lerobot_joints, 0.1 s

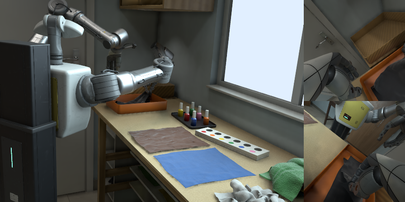R joints 89 29 -57 50 120 -113 -96, 689 -98 97, 0 0 -100, -83 55 0, 0, tips 18 43 132, 18 59 133, 7 48 68, -11 46 60. L joints 134 41 -103 116 109 -88 143, 549 42 196, -4 -6 -100, -58 -81 7, 26, tips 15 -30 134, 25 -71 135, 7 -72 135, -11 -72 132. Torso joints 529. Base. Camera -921 -1003 517, 85 47 -25, 49 -87 5
{"right_j1.pos": 89.3, "right_j2.pos": 29.3, "right_j3.pos": -56.7, "right_j4.pos": 50.2, "right_j5.pos": 119.7, "right_j6.pos": -112.6, "right_j7.pos": -96.1, "right_grip.pos": 0, "right_thumb_x.pos": 17.5, "right_thumb_y.pos": 43.3, "right_thumb_z.pos": 132.2, "right_index_x.pos": 18.5, "right_index_y.pos": 58.7, "right_index_z.pos": 133.4, "right_middle_x.pos": 7.0, "right_middle_y.pos": 48.3, "right_middle_z.pos": 68.0, "right_ring_x.pos": -11.2, "right_ring_y.pos": 46.4, "right_ring_z.pos": 60.0, "left_j1.pos": 133.5, "left_j2.pos": 41.1, "left_j3.pos": -103.3, "left_j4.pos": 116.1, "left_j5.pos": 108.6, "left_j6.pos": -87.9, "left_j7.pos": 143.1, "left_grip.pos": 25, "left_thumb_x.pos": 15.1, "left_thumb_y.pos": -29.7, "left_thumb_z.pos": 134.3, "left_index_x.pos": 25.1, "left_index_y.pos": -71.2, "left_index_z.pos": 135.0, "left_middle_x.pos": 6.8, "left_middle_y.pos": -71.9, "left_middle_z.pos": 135.0, "left_ring_x.pos": -11.2, "left_ring_y.pos": -72.4, "left_ring_z.pos": 131.6, "t1.pos": 529.2, "forward.pos": 0.0, "left.pos": 0.0, "turn_left.pos": 0.0}

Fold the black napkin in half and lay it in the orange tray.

{"right_j1.pos": 88.9, "right_j2.pos": 30.0, "right_j3.pos": -58.2, "right_j4.pos": 52.1, "right_j5.pos": 120.9, "right_j6.pos": -110.9, "right_j7.pos": -95.6, "right_grip.pos": 0, "right_thumb_x.pos": 17.5, "right_thumb_y.pos": 49.2, "right_thumb_z.pos": 130.2, "right_index_x.pos": 19.2, "right_index_y.pos": 53.0, "right_index_z.pos": 131.3, "right_middle_x.pos": 7.0, "right_middle_y.pos": 48.1, "right_middle_z.pos": 68.1, "right_ring_x.pos": -10.9, "right_ring_y.pos": 46.2, "right_ring_z.pos": 60.2, "left_j1.pos": 133.7, "left_j2.pos": 41.1, "left_j3.pos": -103.2, "left_j4.pos": 115.9, "left_j5.pos": 108.8, "left_j6.pos": -88.0, "left_j7.pos": 142.9, "left_grip.pos": 25, "left_thumb_x.pos": 15.5, "left_thumb_y.pos": -29.4, "left_thumb_z.pos": 134.3, "left_index_x.pos": 25.1, "left_index_y.pos": -71.2, "left_index_z.pos": 135.0, "left_middle_x.pos": 6.8, "left_middle_y.pos": -71.4, "left_middle_z.pos": 134.5, "left_ring_x.pos": -11.2, "left_ring_y.pos": -72.2, "left_ring_z.pos": 131.6, "t1.pos": 526.8, "forward.pos": 0.1, "left.pos": 0.0, "turn_left.pos": 0.0}
